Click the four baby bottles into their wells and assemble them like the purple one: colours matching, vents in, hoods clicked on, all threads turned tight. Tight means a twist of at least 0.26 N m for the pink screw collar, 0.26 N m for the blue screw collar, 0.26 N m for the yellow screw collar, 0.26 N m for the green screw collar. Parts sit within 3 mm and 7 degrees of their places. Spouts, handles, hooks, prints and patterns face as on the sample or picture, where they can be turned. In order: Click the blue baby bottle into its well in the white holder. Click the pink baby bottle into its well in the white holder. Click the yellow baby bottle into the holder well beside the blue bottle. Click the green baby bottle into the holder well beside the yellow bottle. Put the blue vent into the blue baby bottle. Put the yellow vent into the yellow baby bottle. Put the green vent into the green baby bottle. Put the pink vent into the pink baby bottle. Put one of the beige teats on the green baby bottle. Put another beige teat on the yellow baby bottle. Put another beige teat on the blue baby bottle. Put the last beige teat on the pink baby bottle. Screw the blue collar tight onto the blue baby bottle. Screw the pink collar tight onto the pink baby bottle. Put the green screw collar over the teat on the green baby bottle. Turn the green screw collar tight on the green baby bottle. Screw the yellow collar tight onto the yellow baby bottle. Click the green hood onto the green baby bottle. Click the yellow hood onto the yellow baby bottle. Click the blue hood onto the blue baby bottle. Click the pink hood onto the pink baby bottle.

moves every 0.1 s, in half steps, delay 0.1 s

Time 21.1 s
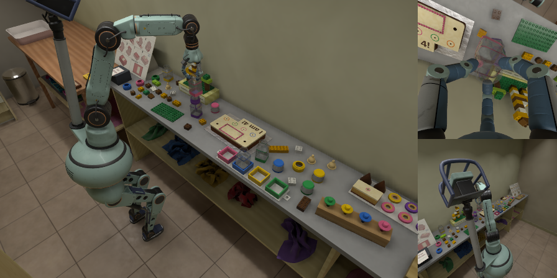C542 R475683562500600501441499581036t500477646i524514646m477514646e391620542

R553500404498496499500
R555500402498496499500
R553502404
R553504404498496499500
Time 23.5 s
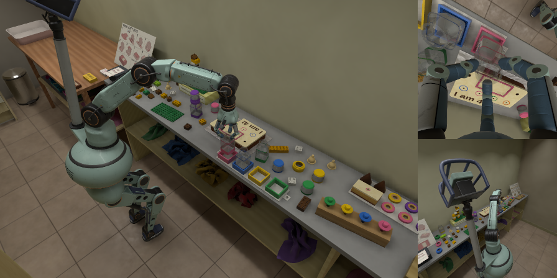C542 R513719491500600500436499577035t500477646i523514646m477513646e430649516

R501524498
R500528500
R500530500
R500530500
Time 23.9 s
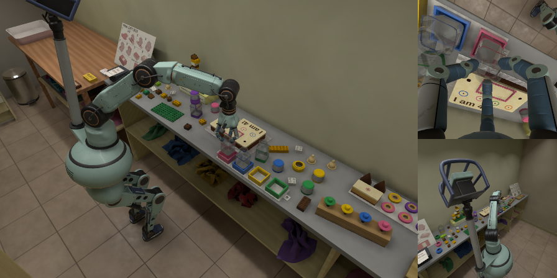C542 R513724491499600500436499577035t500477646i523514646m477513646e431650516

R500528500
R500524500
R500522500
R502526501
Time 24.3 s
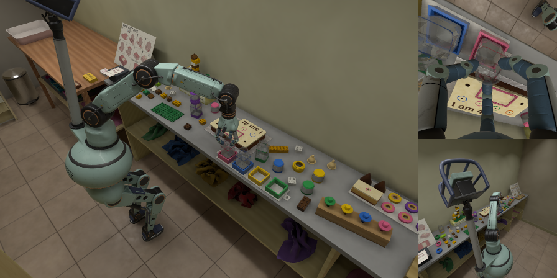C542 R513729491499600500436500577034t500478645i523513645m477513645e432651516

R502530501
hold
R503526500
R503516500
R502504501
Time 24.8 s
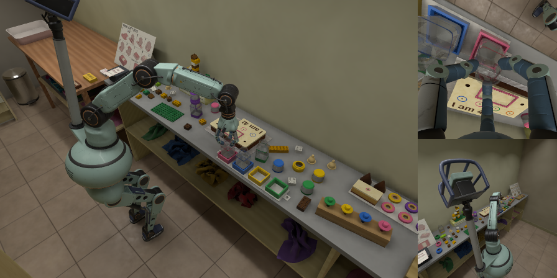C542 R513729491500600500436500577034t500478645i523513645m477513645e432651516

R502504501
hold
hold
R502500501
R502496501
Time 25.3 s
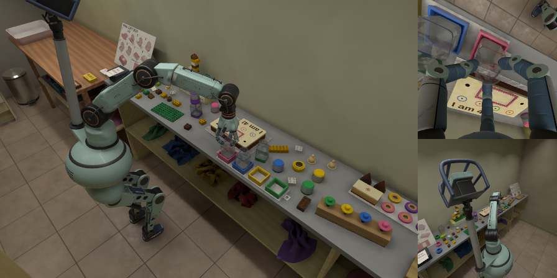C542 R513729491499600500436500577034t500477645i523513645m477513645e432651516

hold
R500496500
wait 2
R502498501t500509496i488493495m512493495
Rt500499500i499500500m501500500
Rt500498500i502501500m498501500
R500498500t500496500i503502500m497502500
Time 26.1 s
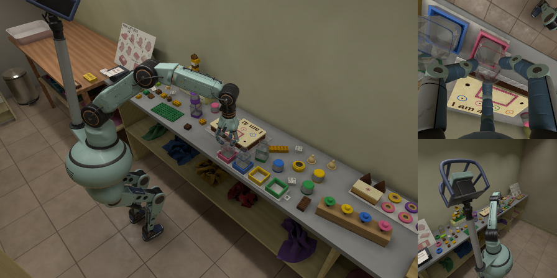C542 R513728491499600500436499577037t500476646i525514646m476514646e432651516

R500482500t500488500i508505500m491505500
R499462502t500487501i510506500m491505501
R496440505i506503501m494503501
R493424515i502501500
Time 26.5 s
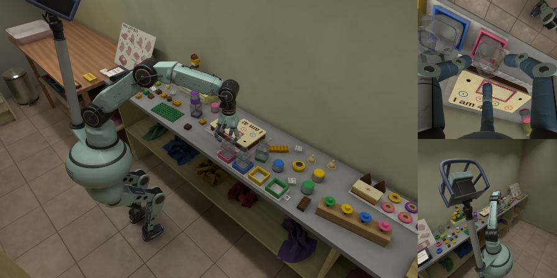C542 R513724491499600500436500577055t500465646i532518646m469518646e431650516

R484422531
R475426547
R465442565
R460458581
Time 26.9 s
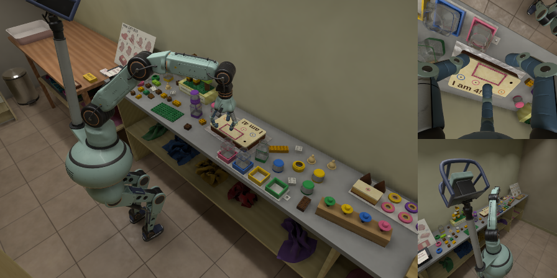C542 R509706499499600500436500577061t500462647i534519646m467519647e426644519

R455476593
R452490596
R450500599
R450506602
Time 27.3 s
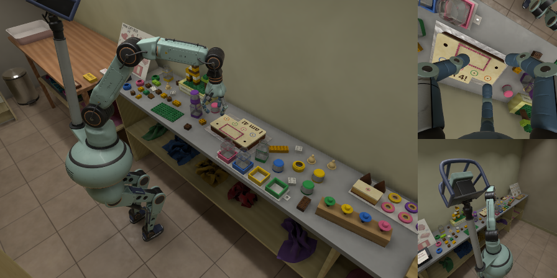C542 R499702520499600499436500577061t500462647i534519646m467519647e415633530

R450506602
R451506598
R450508599
R450508599
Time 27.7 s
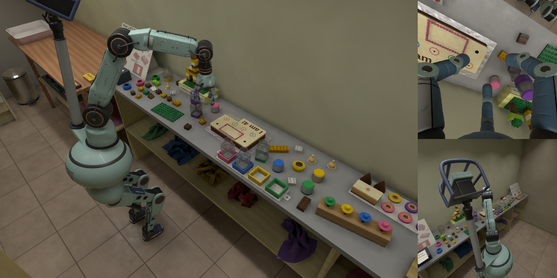C542 R488703542499600499436500577061t500462647i534519646m467519647e404626538

R451508600
R451508598
R450508599
R450506599
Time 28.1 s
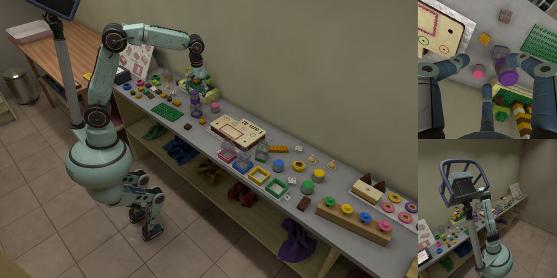C542 R477705564499600499436500577061t500462647i534519646m467519647e396623544

R453506599
R453508599
R451510598
R451508598
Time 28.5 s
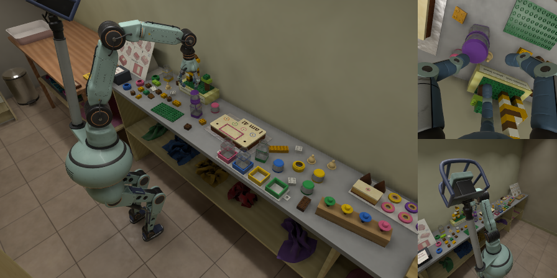C542 R467707586499600499436500577061t500462647i534519646m467519647e392622548

R450508599
R451508598501500498500
R451508600
R451506600
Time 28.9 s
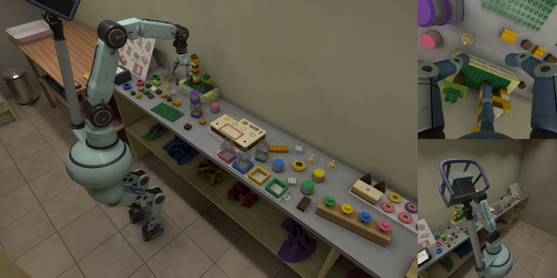C542 R456708608500600499436501577061t500462647i534519646m467519647e390623554

R451508598
R451508598
R451508600
R453508599
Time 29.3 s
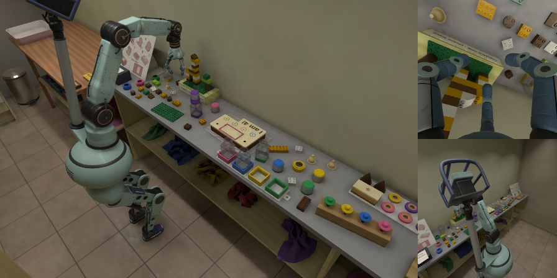C542 R445710630500600499436501577061t500462647i534519646m467519647e391627564

R451508598
R450508599
R450508599
R453510599
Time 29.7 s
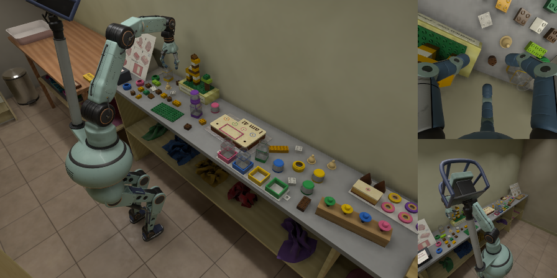C542 R434712652500600499436501577061t500462647i534519646m467519647e391634576

R453512599
R451514598
R457526584
R466540568
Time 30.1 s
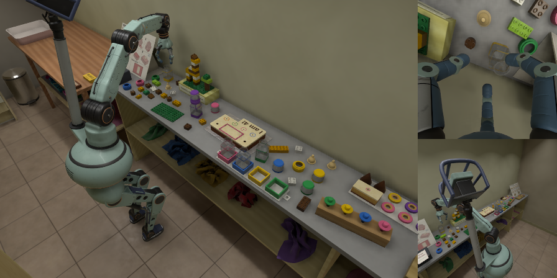C542 R424715674500600499436501577061t500462647i534519646m467519647e390647592

R481542541
R490536521
R498518506
hold
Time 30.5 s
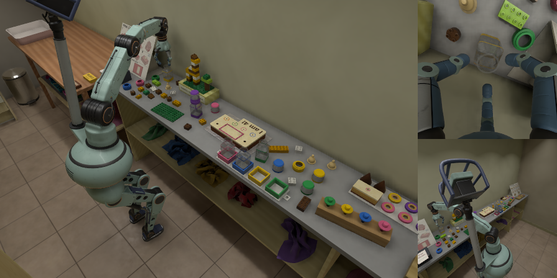C542 R420722682500600500436500577061t500462647i534519646m467519647e389657600

hold
hold
hold
R502508501t500505500i496498500m505498500
R500516503
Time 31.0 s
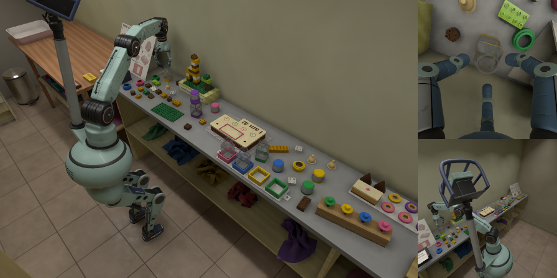C542 R420723682500600500436500577061t500462647i534519646m467519647e389657600

R500524503t500505500m505498500
R502526501t500505500i496498500m504497500
R500524500t500505500m504497500
R500516500t500505500i496498500m504497500
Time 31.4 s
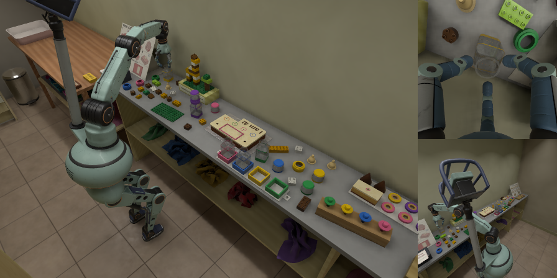C542 R420728682500600500436500577049t500468646i529517646m472516647e389658601

R500508500t500505500i496498500m504497500
Rt500505500m504498500
Rt500505500i497498500m505498500
Rt500501500i500499500m501500500
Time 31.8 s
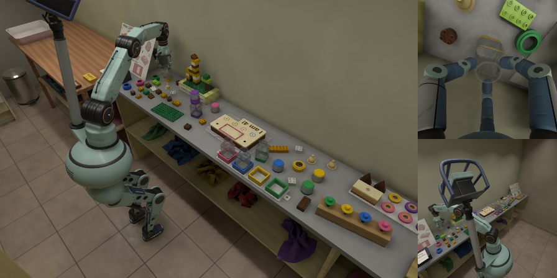C542 R420730682500600500436500577038t500474647i525515646m477513647e389658601

Rt500504498i494496498m506496497
Rt500508497i489494496m511493495
R500498500t500511495i486492494m514491493
R498484499t500510496m513492494
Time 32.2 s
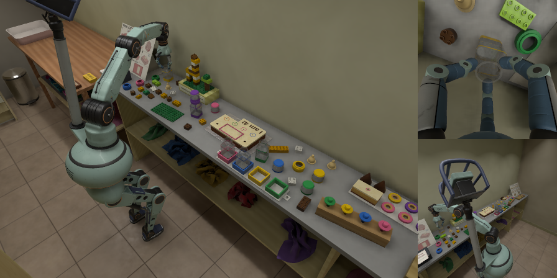C542 R420730682500600500436500577036t500475646i524514646m478513646e389658601

R498464499
R500438497i487493495
R501414493
R500402482
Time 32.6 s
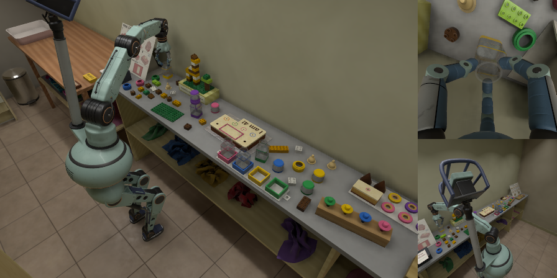C542 R420722682500600500436500577035t500476646i524514646m479512646e389657600

R499396473
R498398462
R497406451
R497412439
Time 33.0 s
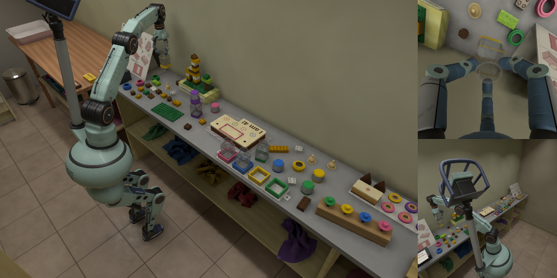C542 R419700676500600500436500577035t500476646i524514646m479512646e388650596

R497418432
R497432432
R498450441
R499476457
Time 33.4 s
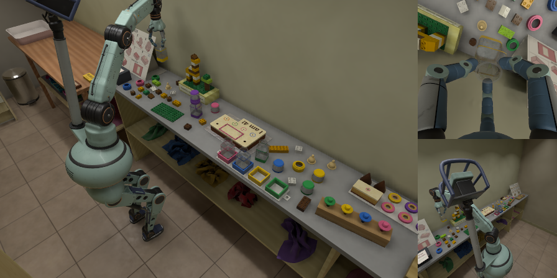C542 R419682662500600501436500577035t500476646i524514646m479512646e386637583

R499500476
R499506489
hold
hold
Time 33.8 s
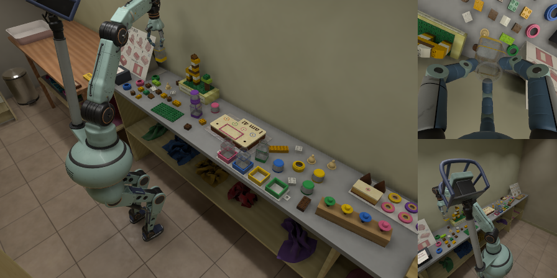C542 R419680656500600500436500577035t500476646i524514646m479512646e384632577

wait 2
B500498500
B500496500
R501500498 B500494500
B501493500
